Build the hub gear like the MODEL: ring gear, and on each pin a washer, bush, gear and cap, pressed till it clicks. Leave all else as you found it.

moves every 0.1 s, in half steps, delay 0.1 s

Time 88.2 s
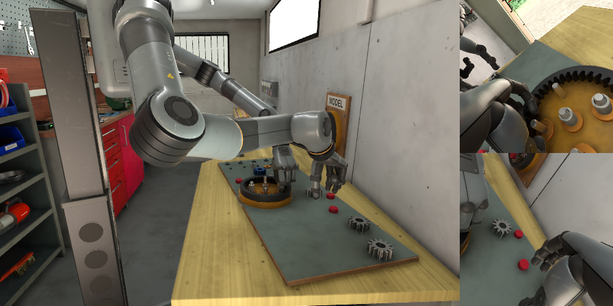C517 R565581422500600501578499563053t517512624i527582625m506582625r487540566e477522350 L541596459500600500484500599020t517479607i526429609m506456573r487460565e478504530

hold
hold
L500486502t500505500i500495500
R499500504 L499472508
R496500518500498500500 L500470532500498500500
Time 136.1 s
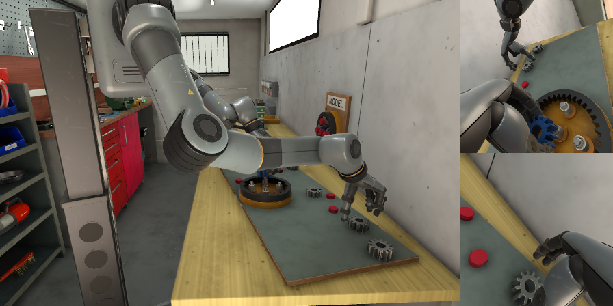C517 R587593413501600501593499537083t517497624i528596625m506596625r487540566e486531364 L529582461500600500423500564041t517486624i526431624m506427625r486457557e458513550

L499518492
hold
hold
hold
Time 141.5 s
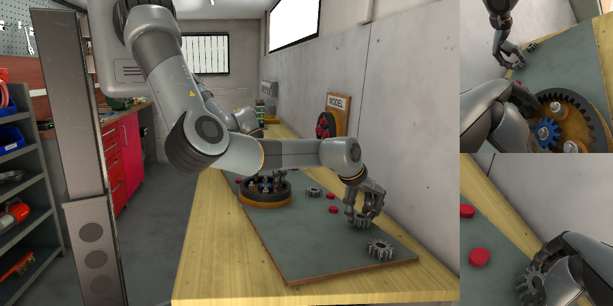C517 R587594414501600500593499537040t517518623i526573624m506576624r487541559e486531365 L530589460500600500425500566072t517497624i528409625m506409625r487460566e459517545

R443452535498502500500r500501498 L542492578498488500500
R423470548498506500500 L549500589498484500500
R412484555500506500500 L550504594500480500500
R412488557500506502500 L550504592502480500500e498482516
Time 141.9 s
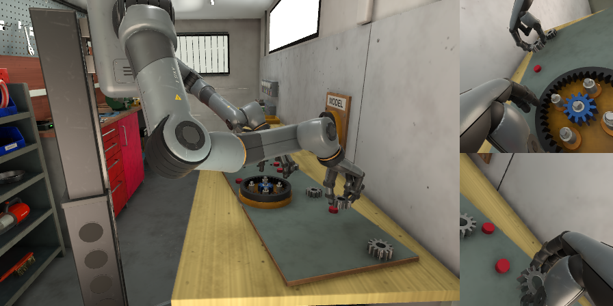C517 R574585422501600500594499534040t517518623i526573624m506576625r486542556e478533362 L539588477500600499418500558082t517503624i528404625m506404624r487460566e458512551

R412490555500506502500 L550506592500478500500e500484512
R412488555500508500500 L552506592500478498500e499488510
R412490555500508500500 L552506594500478498500e503490504
R412490557500506500500 L550504592500478500500
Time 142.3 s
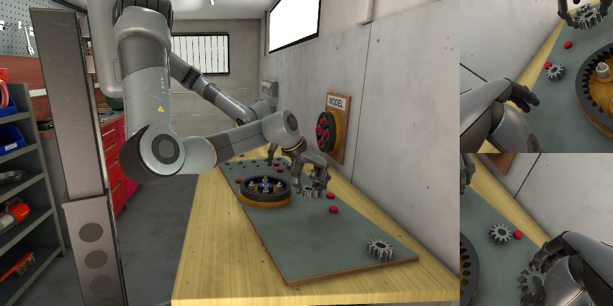C517 R555583434501600500596499529040t517518623i526573624m506576625r486542556e466537365 L550589497500600500410500544082t517503624i528404625m506404624r487460566e458509553

R412490555500506502500 L550504592500478500500
R414490553500506502500 L548506589502480500500
R423492548500504500500 L546506581502484498500
R434496542500504500500 L539508570500488498500
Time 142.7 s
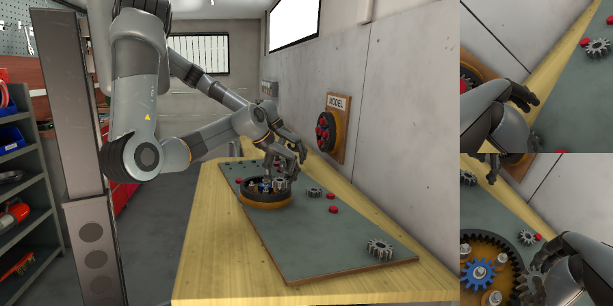C517 R536581445501600500597499524040t517518623i526573624m506576625r486542556e454540370 L561590516500600500404500530082t517503624i528404625m506404624r487460566e460507553

R456508526 L524516544500492500500
R480518513 L512522518
R494516503 L503518504
hold
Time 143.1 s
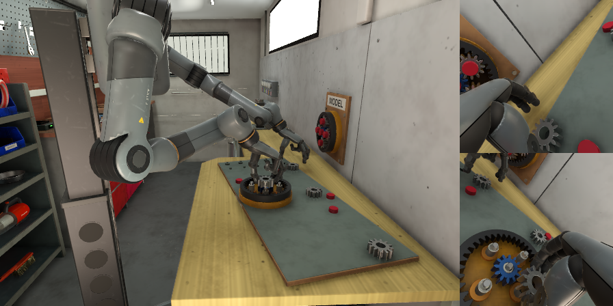C517 R528583450501600500597499523040t517518623i526573624m506576625r486542556e449541373 L566594525500600500403500525082t517503624i528404625m506404624r487460566e464506550

R500500498
Re507500495
hold
hold
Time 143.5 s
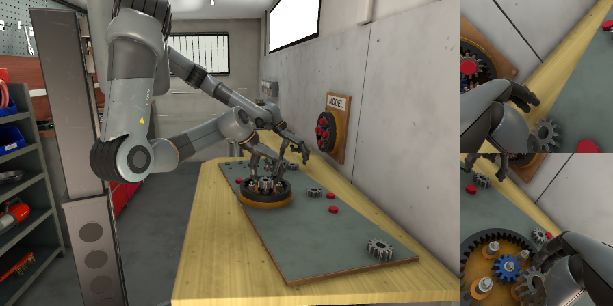C517 R528584450501600500597499523040t517518623i526573624m506576625r486542556e449541373 L566594524500600500403500525082t517503624i528404625m506404624r487460566e464507549

hold
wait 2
R500500500
hold
R502498500
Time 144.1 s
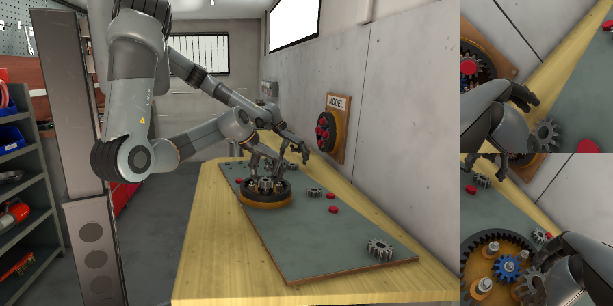C517 R528584450501600500597499523040t517518623i526573624m506576625r486542556e449541373 L566594524500600500403500525082t517503624i528404625m506404624r487460566e464507549

hold
hold
R498502500 L500502500t500496500i500503500m500505501
R498506500 L500504498500502500500m500505501
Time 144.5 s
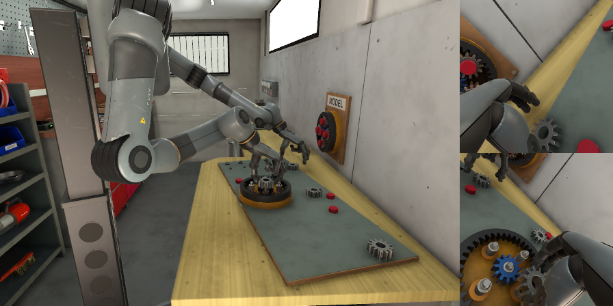C517 R529584450501600500597499523040t517518623i526573624m506576625r486542556e450541373 L566594524500600500403500525082t517503624i528404625m506404624r487460566e464507549

R500510500 L500508498t500496500i500503500m500505500
R500510500 L500510498t500497500i500503500m500505500
R500510500 L498510500t500497500m500505500
R500510500 L500510500t500497500i500503500m500505500
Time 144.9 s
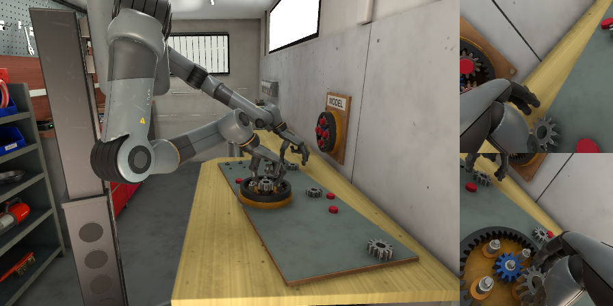C517 R529586450501600500597499523040t517518623i526573624m506576625r486542556e449541373 L566596524500600500403500526073t517498624i528408625m506410625r487460566e464508548

R502508500 L500510500t500497500i500503500m500505500
R502508498t503519496r500501500 L500508500t500497500i500503500m500505500
R502508498 L500508500t500497500i500503500m500505500
R500508498 L500508500t500497500i500503500m500505500
